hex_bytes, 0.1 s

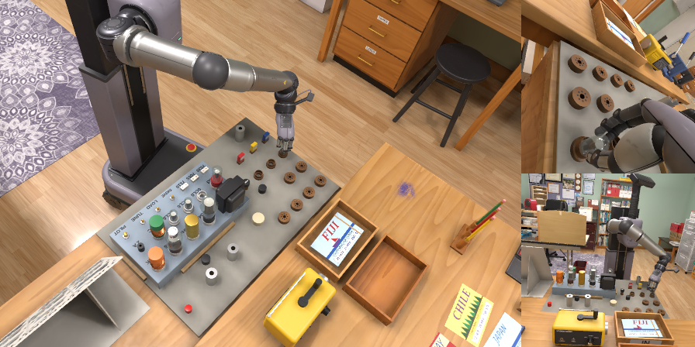R 187 1031 813, 0 100 0, 7 0 -100, 16, tips 12 23 105, 20 52 106, 5 52 106, -8 34 55. Base. Camera 1089, 9 82 56, 99 -11 0

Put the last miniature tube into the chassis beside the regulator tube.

7FF8027ED800800800FFF80C8797D67F47B47F07FA7D57E08008007EF800800800
